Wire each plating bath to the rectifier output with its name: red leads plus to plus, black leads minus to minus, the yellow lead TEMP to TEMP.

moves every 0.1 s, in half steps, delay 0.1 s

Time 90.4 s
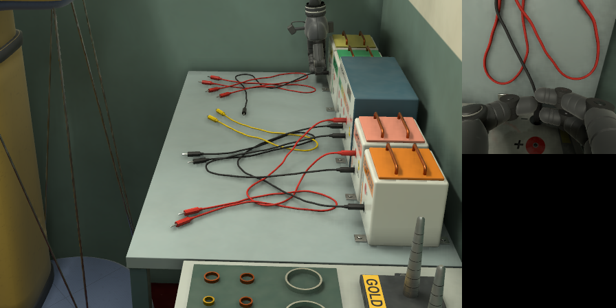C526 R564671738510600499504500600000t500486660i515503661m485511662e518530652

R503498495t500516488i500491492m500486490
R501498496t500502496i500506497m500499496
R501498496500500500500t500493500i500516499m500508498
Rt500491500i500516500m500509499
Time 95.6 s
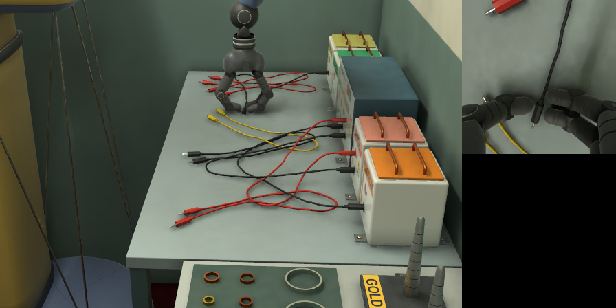C526 R508680679501600494599500514014t500482658i515518658m485517660e515549587

Rt500502501m500495500
Rt500503500i500497501m500495500
Rt500503500i500496501m500495500
Rt500504500m500495500
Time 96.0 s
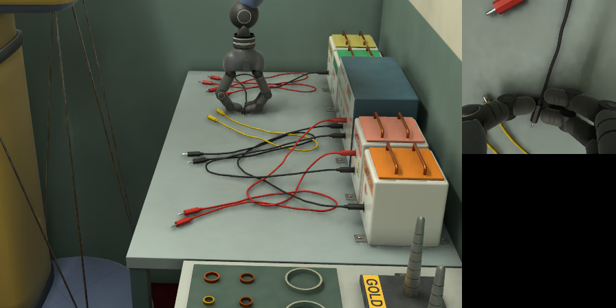C526 R507679679501600494599500514007t500484658i515515659m485512660e515549587

Rt500498500i500496501m500501500
Ri500496501
Ri500496501
Ri500496501
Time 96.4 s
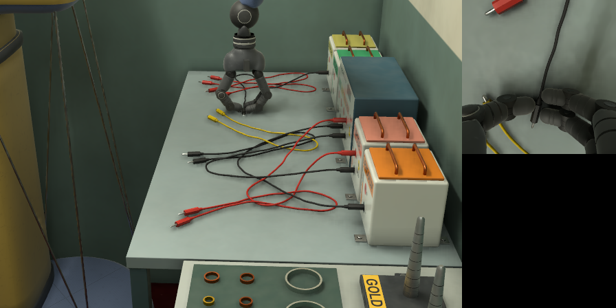C526 R508679679501600494599500514007t500483658i515511659m485512660e515549587

Ri500496501
Ri500496501
Ri500496501
Ri500496501
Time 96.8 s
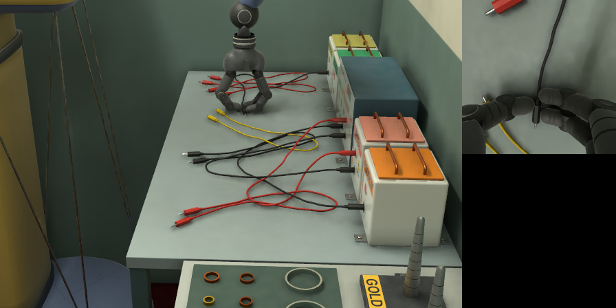C526 R508679679501600494599500514006t500482658i515508659m485513660e515549587

Ri500496501
Ri500496501
Rt500502500i500501501m500499500
Rt500505498i500499499m500497498
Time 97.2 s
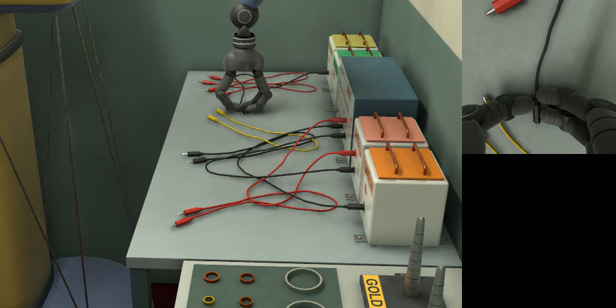C526 R508679679501600494599500514005t500482658i515506659m485513660e515549587

hold
Rt500504499
Rm500497499
hold
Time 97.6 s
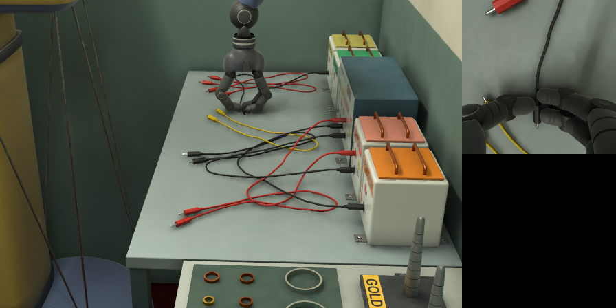C526 R507680679501600494599500514004t500483658i515507659m485513660e515549587

hold
R498496500
R499492502t500504498i500497499m500496498
R499492502500502500500t500503499i500498500m500497499
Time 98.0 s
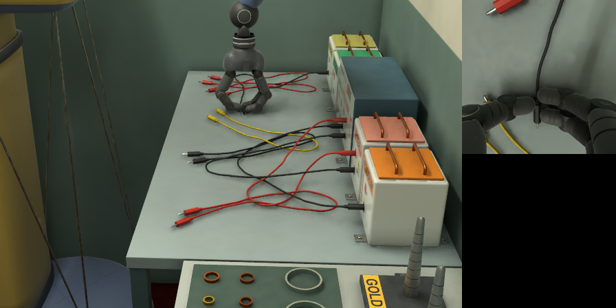C526 R507679678501600494599500514004t500483658i515507659m485513660e515549587

R499492502m500497499
Rt500503499i500497499
R497494503m500497499
R497494503t500503499i500496498
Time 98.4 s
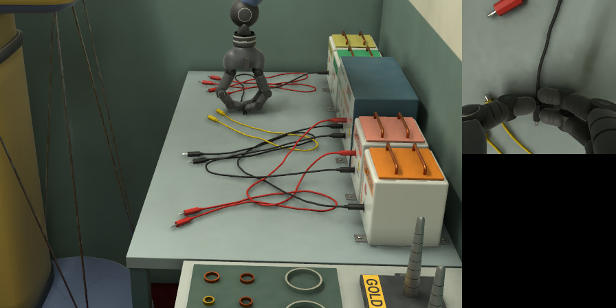C526 R507678679500600494599500513003t500484658i515507660m485512660e515548587

R499492502t500504498m500496498
R498488500i500495498
R498482500t500505498m500495498
R499460502500494500500i500495497
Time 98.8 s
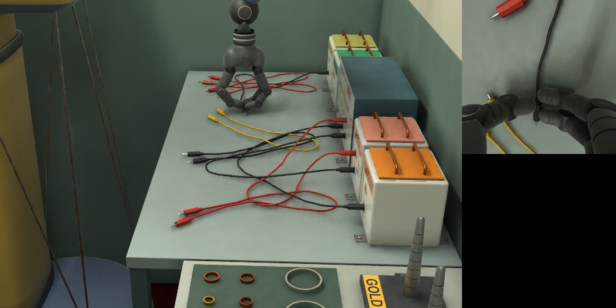C526 R507676679501600494599500513003t500484658i515507661m485511660e515547586

R502438500498486500500t500506497i500495497
R517420485498464500500t500507497i500494497m500494497
R533418469498442500500t500507496e501422465
R551438450498430500500t500508496i500493496m500493496e493428448
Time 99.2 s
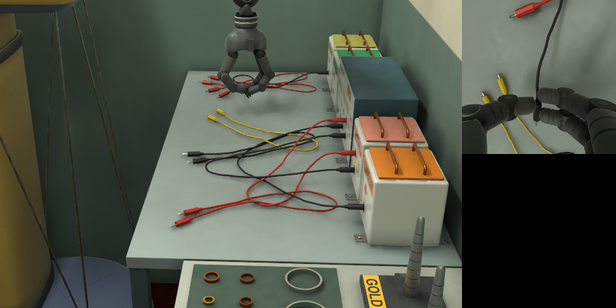C526 R511661675502600494592500538002t500485659i515506661m485512661e516534582

R567466438500426500500m500492496e484444438
R572488434500424502500t500509496i500492496e479462435
R572496434500426500500t500509495i500492495e477470436
R571504437500428500500t500510494m500491495
